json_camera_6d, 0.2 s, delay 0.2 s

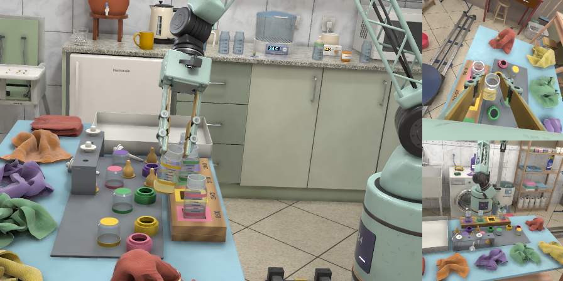R -87 13 1501, -10 94 -34, -95 -18 -24, 44. Base. Camera 683, 8 -95 -31
{"arm": {"position": [-0.087, 0.013, 1.501], "rotation": [0.283, -0.300, -0.911, -0.954, -0.185, -0.236], "gripper": 0.044}, "base": [0.000, 0.000, 0.000]}

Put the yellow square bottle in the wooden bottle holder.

{"arm": {"position": [-0.049, 0.008, 1.558], "rotation": [0.139, -0.509, -0.849, -0.990, -0.062, -0.125], "gripper": 0.039}, "base": [0.000, 0.000, 0.000]}
